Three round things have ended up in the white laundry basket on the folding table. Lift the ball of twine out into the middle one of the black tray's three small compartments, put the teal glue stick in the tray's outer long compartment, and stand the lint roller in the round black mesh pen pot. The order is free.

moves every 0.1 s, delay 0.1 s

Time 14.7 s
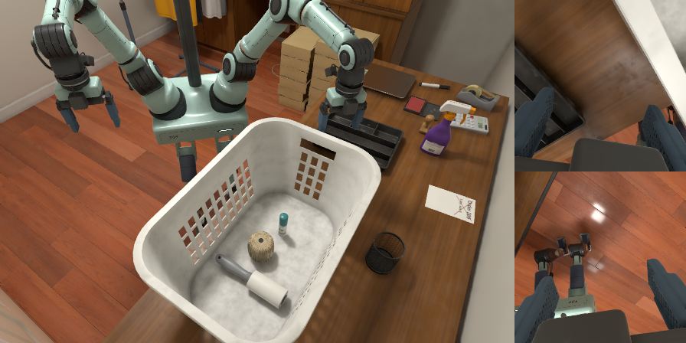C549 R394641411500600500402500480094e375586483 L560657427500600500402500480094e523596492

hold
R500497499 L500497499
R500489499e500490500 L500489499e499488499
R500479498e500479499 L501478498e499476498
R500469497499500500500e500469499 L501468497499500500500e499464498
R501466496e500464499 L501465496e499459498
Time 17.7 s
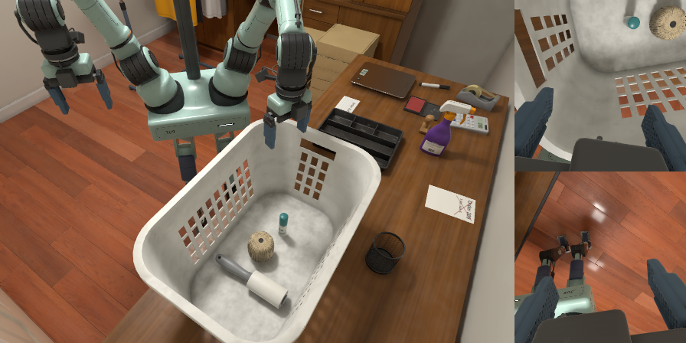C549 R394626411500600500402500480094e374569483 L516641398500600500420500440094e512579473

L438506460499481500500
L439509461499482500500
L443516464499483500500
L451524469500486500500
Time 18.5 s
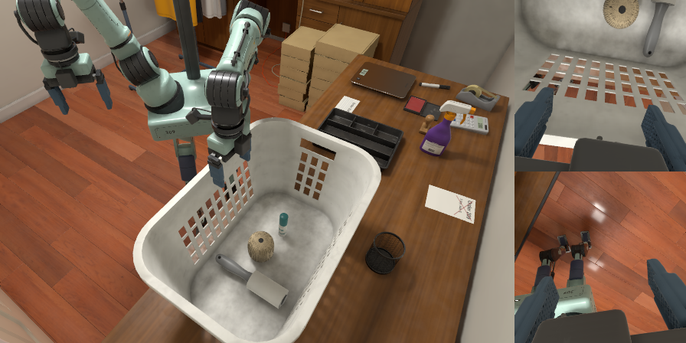C549 R394626411500600500402500480094e374569483 L484651378500600500444500417094e495592452

hold
hold
hold
L500500500
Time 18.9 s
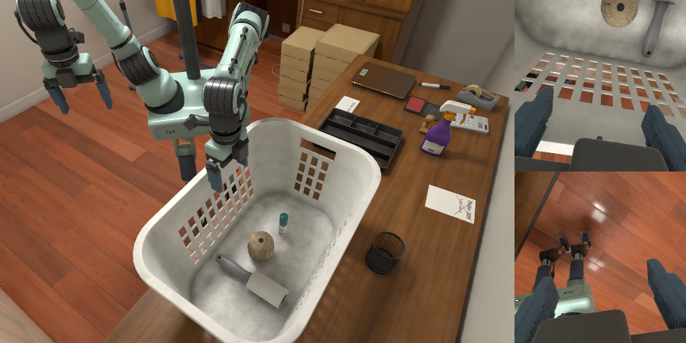C549 R394626411500600500402500480094e374569483 L484652377500600500445500417094e495592451

hold
L499504500
L498509501
L496516504
L493519506
L489518509
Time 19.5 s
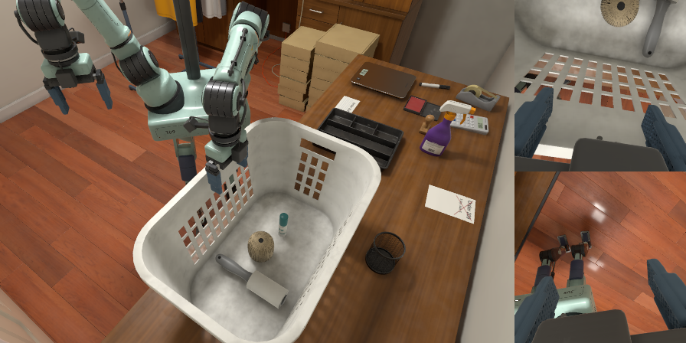C549 R394626411500600500402500480094e374569483 L483655378500600500445500417094e495592452

L484515511
L481511513
L479507514
L478504515
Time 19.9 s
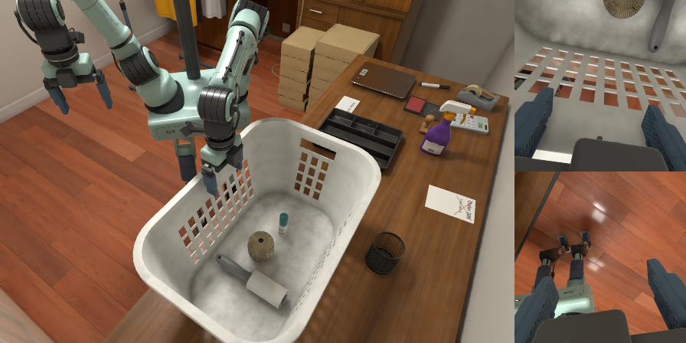C549 R394626411500600500402500480094e374569483 L479660381500600500445500417094e495590453

L478503515
L476502516
L477501515
L479500514
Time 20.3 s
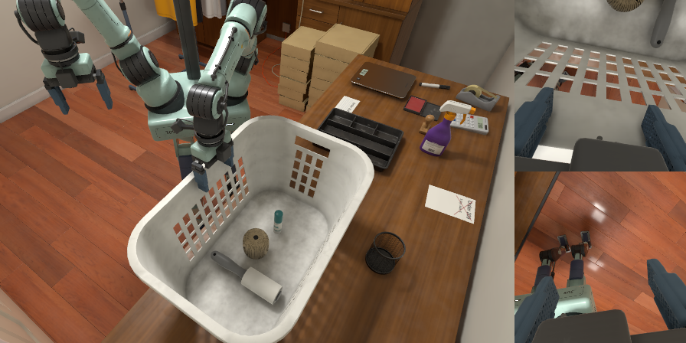C549 R394626411500600500402500480094e374569483 L473661385500600500445500416094e493587456

L483500511
L488500508
R500500500 L494500504
L497500502
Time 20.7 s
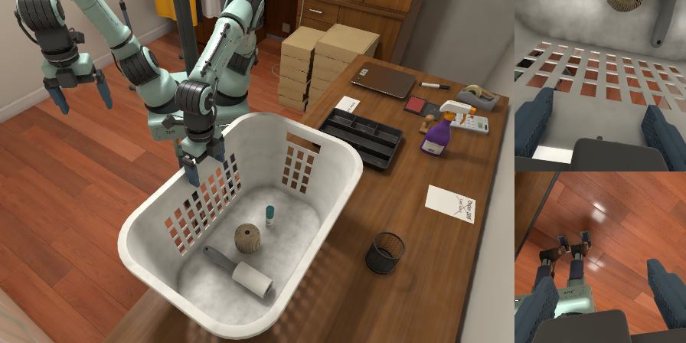C549 R394626411500600500402500480094e374569483 L467661389500600500445500416094e491585458

hold
hold
L503501500500503500462
L508501499500507500500
L517503497499512500500
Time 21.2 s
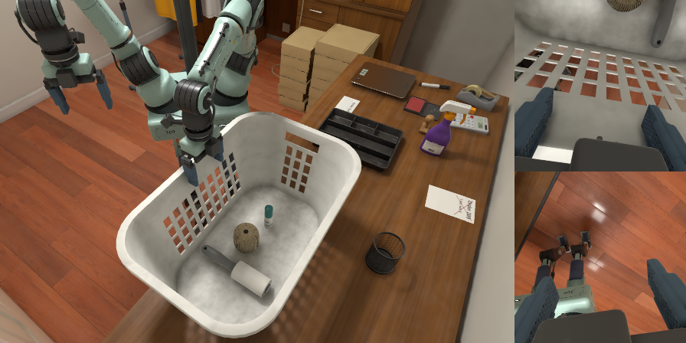C549 R394626411500600500402500480094e374569483 L467661389500600500445500417089e491585458

L526504495499517499500
L532506494498521499500
L535507493498523499500
L536508494498525499500
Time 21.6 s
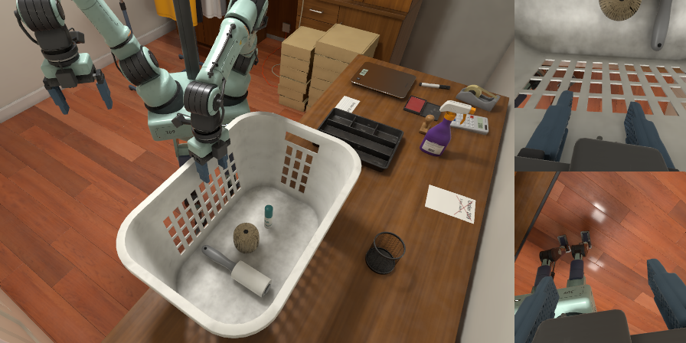C549 R394626411500600500402500480094e374569483 L473662388501600499433500426056e495585458

L537508494498525499500
L537509494498525499500
L537510494498525499500
L537512494498526499500
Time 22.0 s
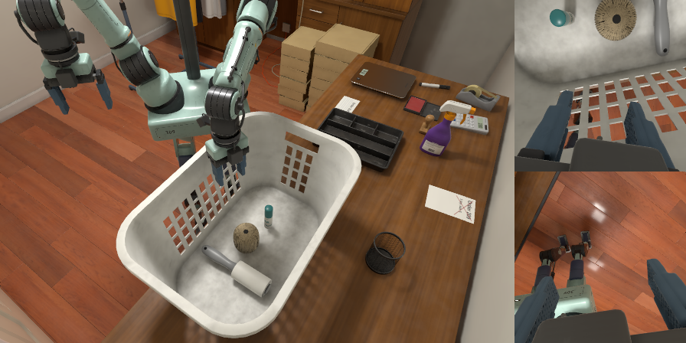C549 R394626411500600500402500480094e374569483 L484665386501600496416499446056e501586458

L536513494498526499500
L535514495498526499500
L535516495498525499500
L536520495498525499500
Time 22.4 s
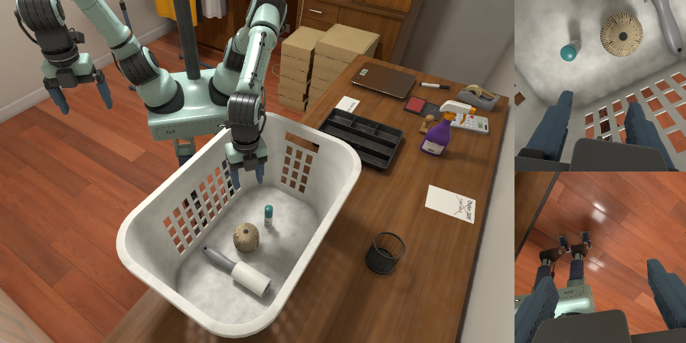C549 R394626411500600500402500480094e374569483 L495668384500600494404499472056e507588459

L535526494498525499500
L530537494498522499500
L524546495499517499500
L515545497499511499500
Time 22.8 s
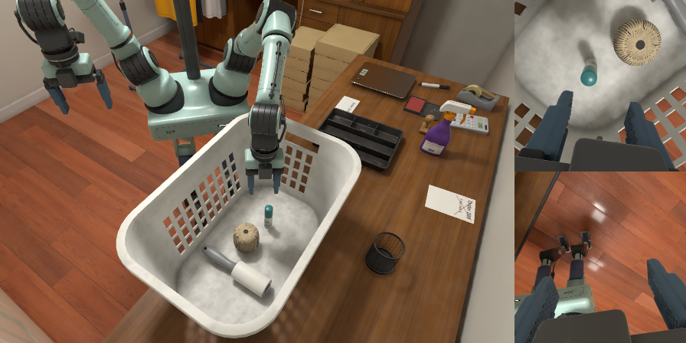C549 R394626411500600500402500480094e374569483 L506676383500600492400499498056e513592457

L508538498
L504523499499503500500
L501512500
hold
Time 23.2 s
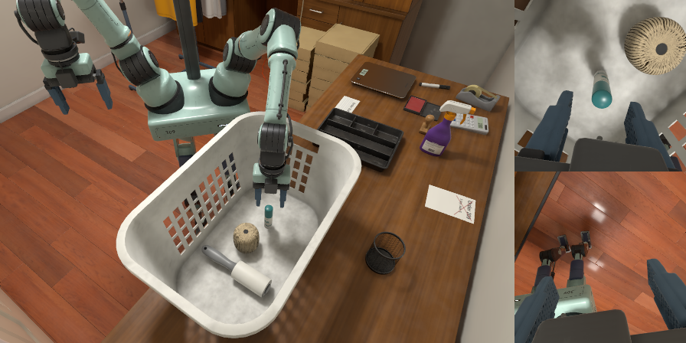C549 R394626411500600500402500480094e374569483 L510689382499600491400500508056e515597454

L500501500500500500500
hold
L500500500
L500502500
L499508501
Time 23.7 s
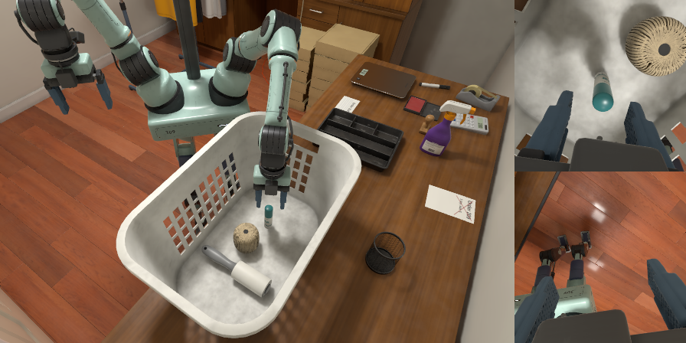C549 R394626411500600500402500480094e374569483 L510689382499600491400500508056e515597454

L499517501
L498529501
L498537500
L498537500
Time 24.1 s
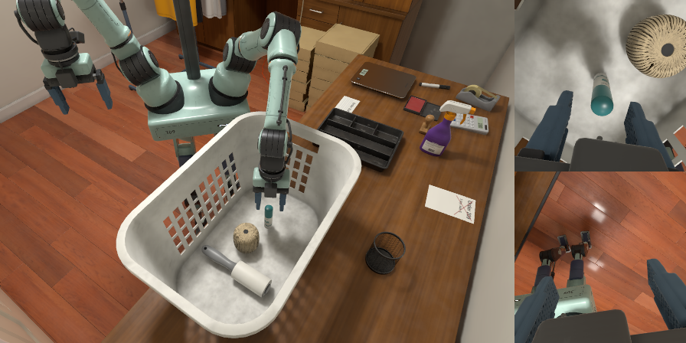C549 R394626411500600500402500480094e374569483 L509693382499600491400500508056e515599453

L498530500
L499519500
hold
hold
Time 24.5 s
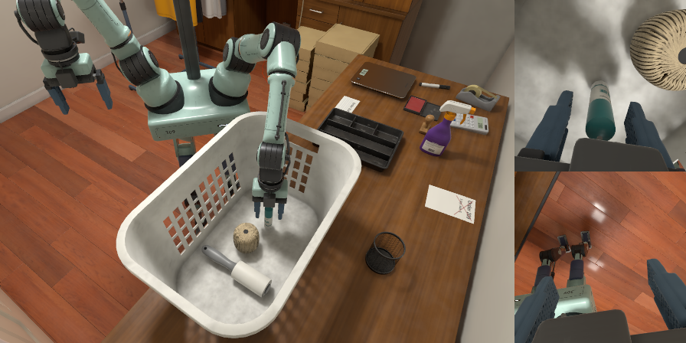C549 R394626411500600500402500480094e374569483 L509703382499600491400500508056e515603449

L500501500500500500461
hold
hold
hold
hold
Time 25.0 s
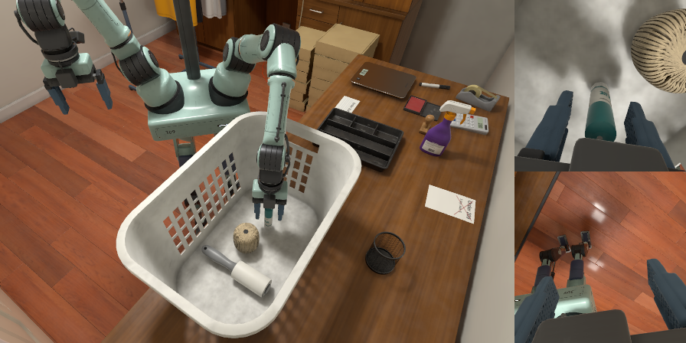C549 R394626411500600500402500480094e374569483 L509704382499600491400500508056e515604449

hold
hold
hold
hold
L500500500500500500490
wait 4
L500492500
L501482501
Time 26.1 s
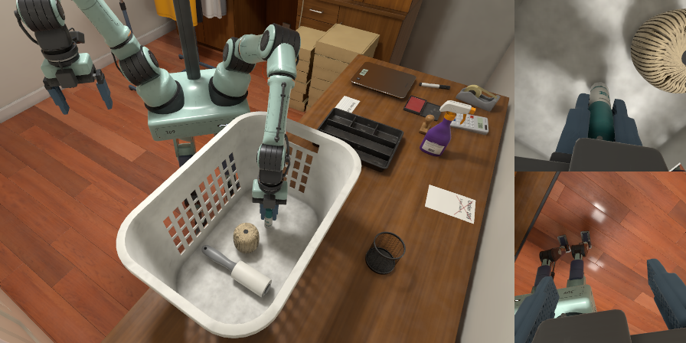C549 R394626411500600500402500480094e374569483 L509704382499600491400500508024e515604449

L502465503500498500500
L504451506500497500500
L507439510500495500500
L511433514499493501500
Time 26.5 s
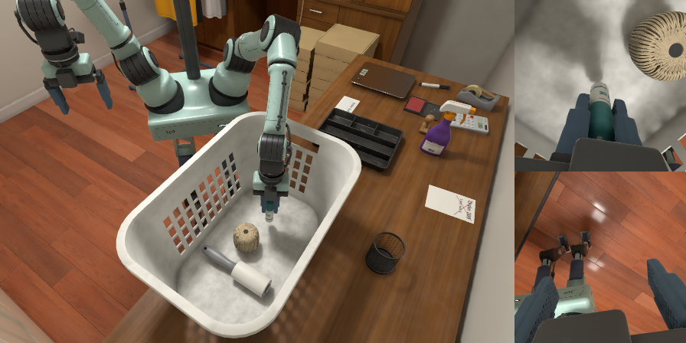C549 R394626411500600500402500480094e374569483 L510694383500600491400500506024e515599452

L514431517499492501500
L515431520499490501500
L517432523499489501500
L519432525499488501500
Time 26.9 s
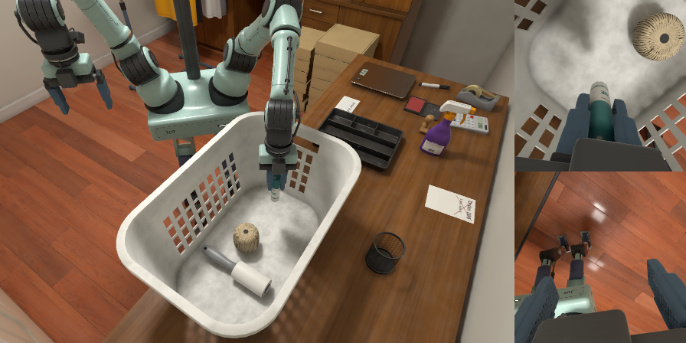C549 R394626411500600500402500480094e374569483 L514673388500599490400499497024e516589462

L521434527499488501500
L522435529500487501500
L524437531500486500500
L526439534500485500500
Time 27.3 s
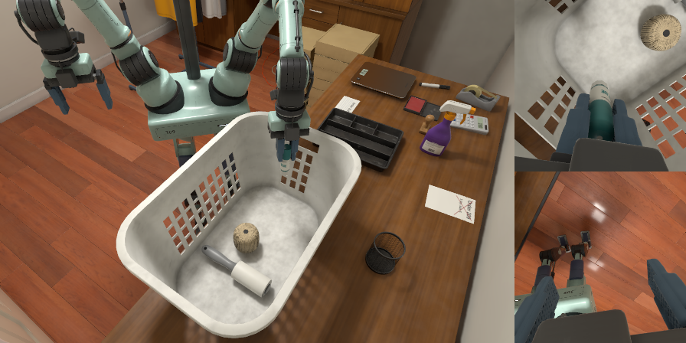C549 R394626411500600500402500480094e374569483 L520652396500599488401498484024e517580475

L529443538499484500500
L532449542499483501500
L536459548499482501500
L539471552500481501500
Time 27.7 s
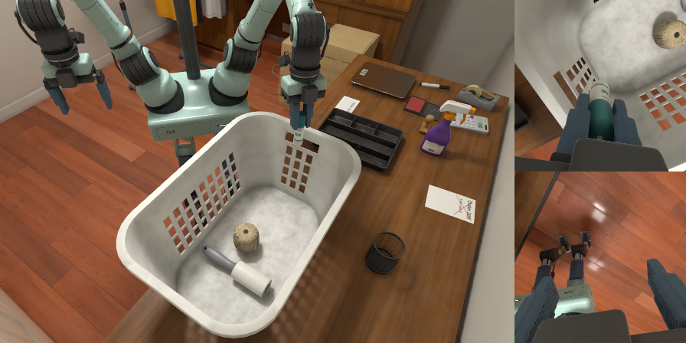C549 R394626411500600500402500480094e374569483 L529635408502599487406497467024e516574488

L542487556500481500500
L543502557501481500500
L542516556501482500500
L541527555501482500500
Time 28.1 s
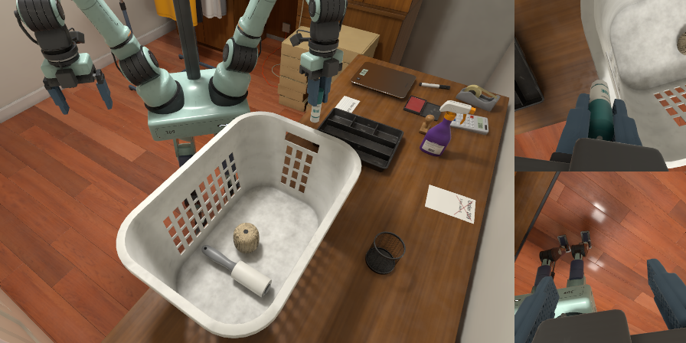C549 R394626411500600500402500480094e374569483 L542630425504599488414497449024e516571501

L539535552501484500500
L537541550501485500500
L535545548501486500500
L534548547502486500500
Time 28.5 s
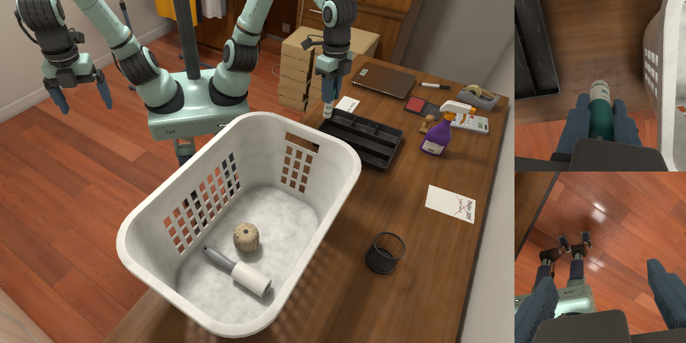C549 R394626411500600500402500480094e374569483 L554641441505599490424497435024e515569511

L533550545502486500500
L531552543502487500500
L530554541501488500500
L529556540501489500500
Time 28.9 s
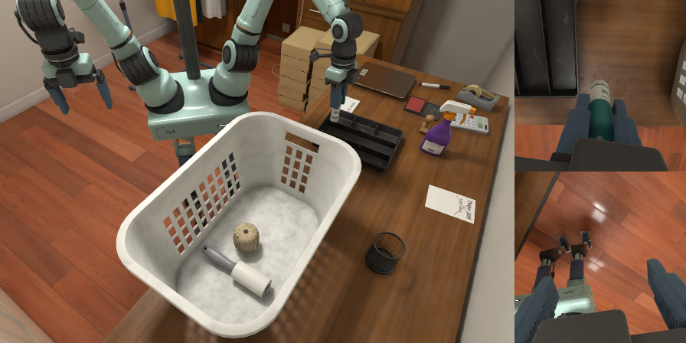C549 R394626411500600500402500480094e374569483 L564657455506599492435498424024e516570512

L527559537501490500500
L524561534501490500500
L520562528501492499500
L516560523501493499500
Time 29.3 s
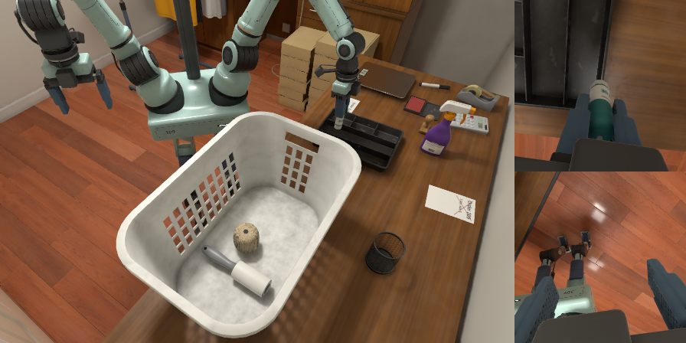C549 R394626411500600500402500480094e374569483 L573675466507600494443499418024e520572507

L511551516
L506539510
L503523505
hold
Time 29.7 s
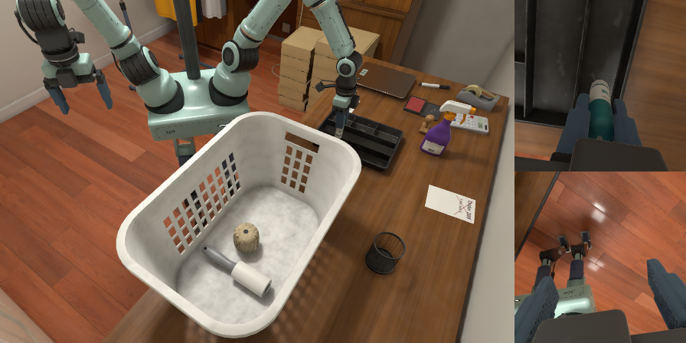C549 R394626411500600500402500480094e374569483 L576691471508600495447500415024e527576499

L500504500
hold
hold
hold
L499507500
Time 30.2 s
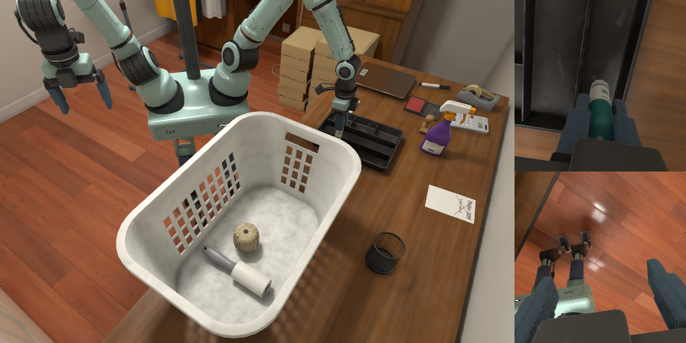C549 R394626411500600500402500480094e374569483 L576692471508600495447500415024e528578498

L498514500
L498523501
L499528500
L500526501
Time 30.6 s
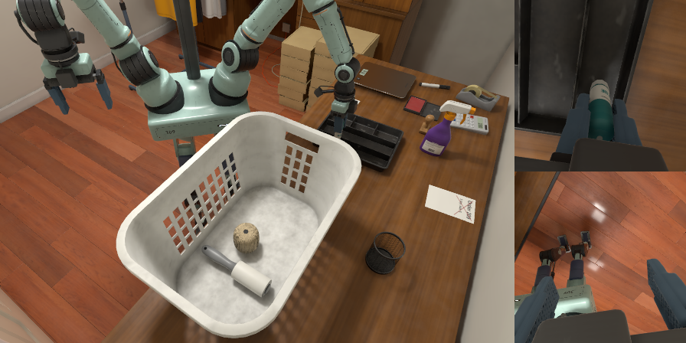C549 R394626411500600500402500480094e374569483 L576696471508600495447500415024e530579496

L500521500
L500513500
hold
hold
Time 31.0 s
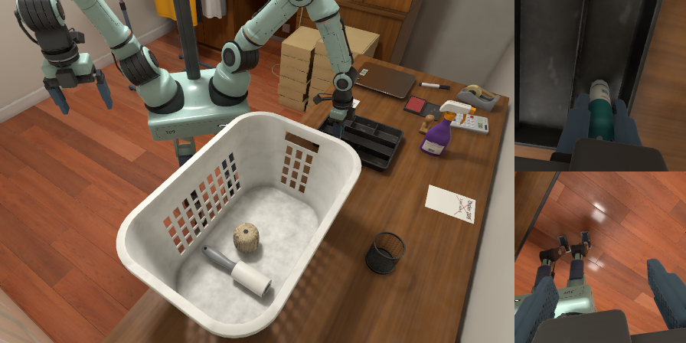C549 R394626411500600500402500480094e374569483 L576703471508600495447500415024e533583493

hold
hold
L500500500
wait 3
L500500500500500500527
hold
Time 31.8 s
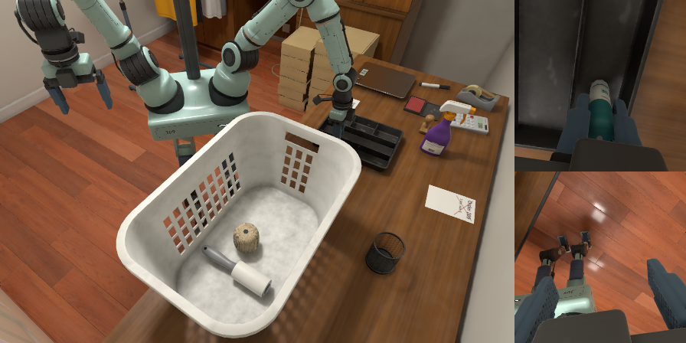C549 R394626411500600500402500480094e374569483 L576703471508600495447500415024e533583493

hold
hold
L500497500
L500490500
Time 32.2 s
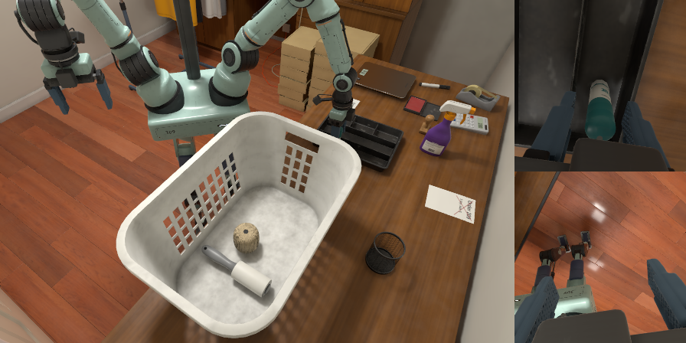C549 R394626411500600500402500480094e374569483 L576703471508600495447500415051e533583493

L498479498
L495463495500501500500
L491449491500503500500
L487438486500505500500
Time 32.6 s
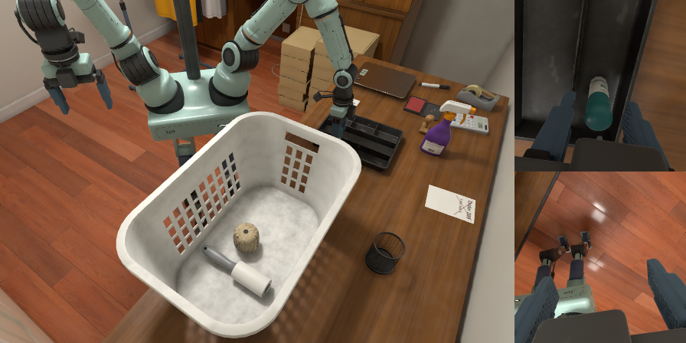C549 R394626411500600500402500480094e374569483 L575698470508600495447500415051e531580495

L483434481500507500540
L479434476501508500540
L476436472501509500529
L473439467501510500500
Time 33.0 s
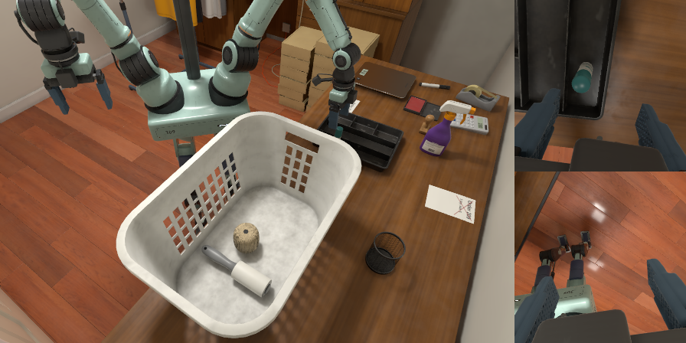C549 R394626411500600500402500480094e374569483 L571679465508600494442500419090e521573505

L470442464500510500500
L468445461500511500500
L466448459500511500500
L463452456500512500500
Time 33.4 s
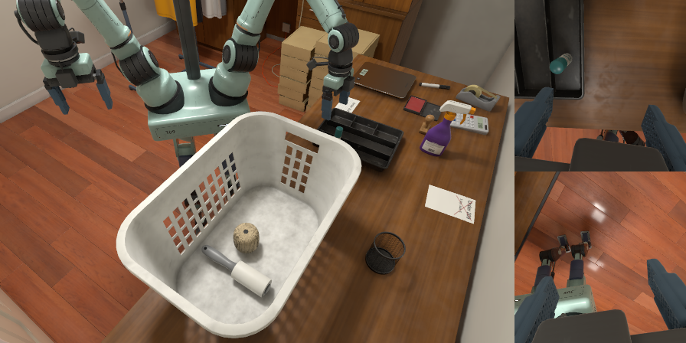C549 R394626411500600500402500480094e374569483 L562660455507600494434500425094e516570512

L461457452500512500500
L459463449501513500500
L457470446501513500500
L456477444500513500500
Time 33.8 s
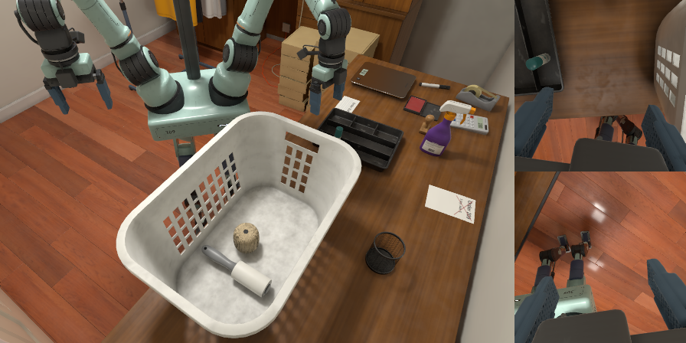C549 R394626411500600500402500480094e374569483 L550646440507600493425501434094e516570510

L454485443500513500500
L454494442500512500500
L453502442500512500500
L454511441500512500500
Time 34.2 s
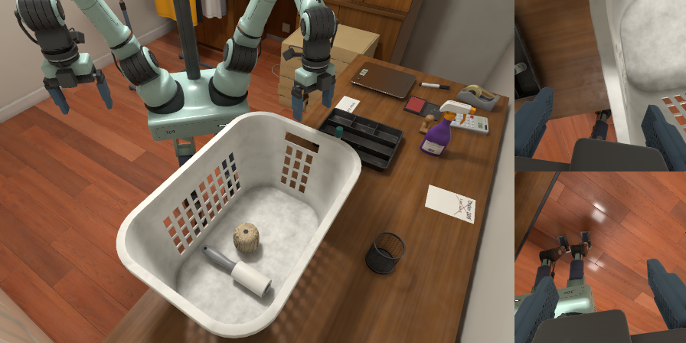C549 R394626411500600500402500480094e374569483 L537640423506600493416502445094e516571499

L455518442500512500500
L456524444500512500500
L457530446499511500500
L458534447499511500500
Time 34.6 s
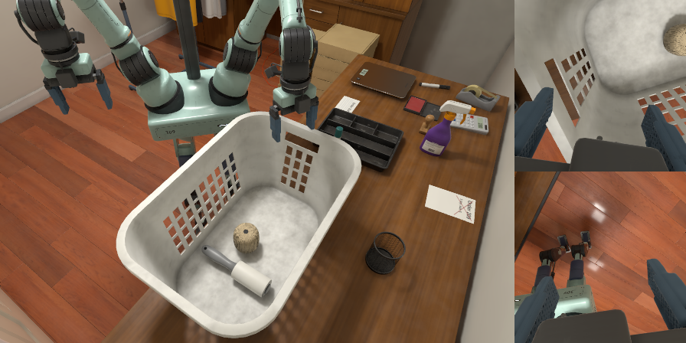C549 R394626411500600500402500480094e374569483 L521645403505600493409502458094e514577479

L460539449499510501500
L461542450500510501500
L462545452500510501500
L464548454499509501500
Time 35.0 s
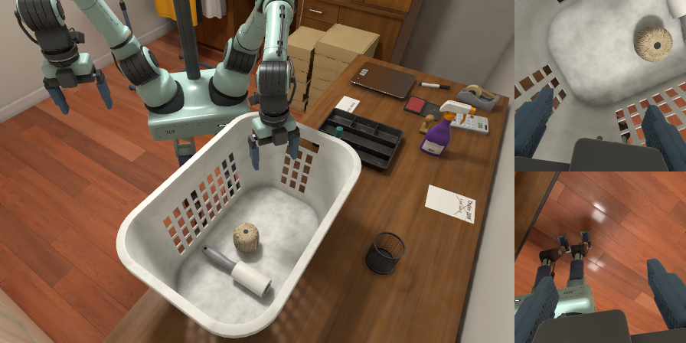C549 R394626411500600500402500480094e374569483 L510655389504600492406501467094e511583467

L466551457499509500500
L469555460499508501500
L472558464499507501500
L476560469499506501500
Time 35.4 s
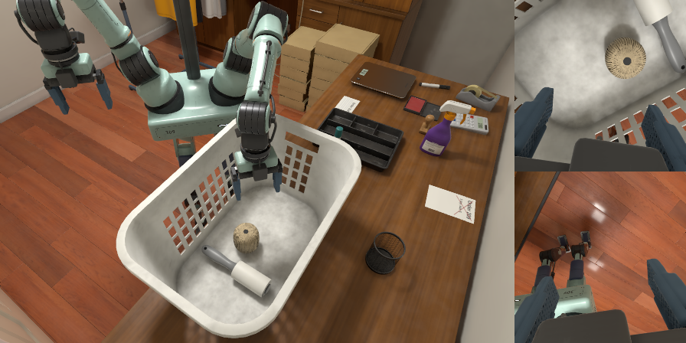C549 R394626411500600500402500480094e374569483 L499671375503600492403501476094e506594452

L482557476
L489548485500503500500
L495535492
L498520497
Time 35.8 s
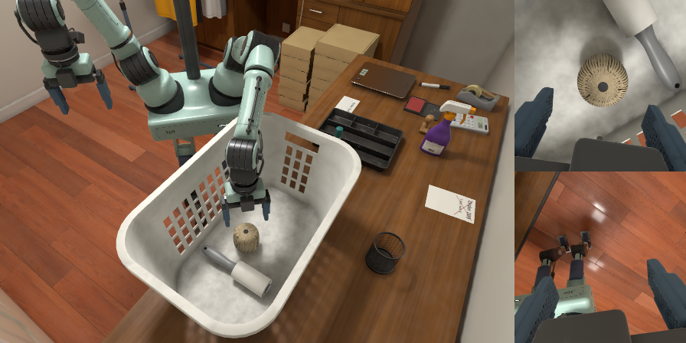C549 R394626411500600500402500480094e374569483 L493688367501600492402500481094e502607442

hold
hold
L500501500
hold
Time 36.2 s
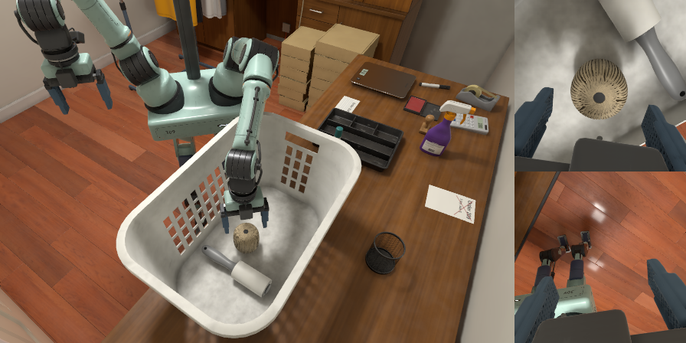C549 R394626411500600500402500480094e374569483 L492693366501600492402500482094e501610441

hold
L500508500
L500517501
L500530501
L501537500
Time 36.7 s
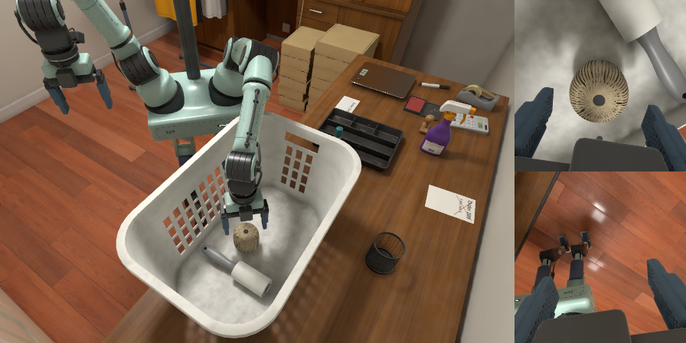C549 R394626411500600500402500480094e374569483 L492696366501600492402500482094e501610440

L501536500
L500530500
L500518500
hold
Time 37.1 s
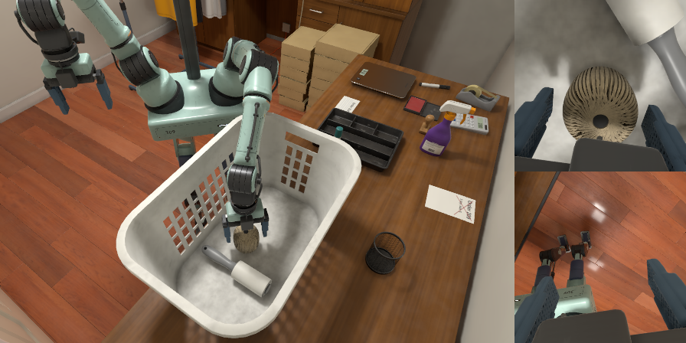C549 R394626411500600500402500480094e374569483 L492707366501600492402500482094e501616438

hold
L500501500500500500470
hold
hold
hold
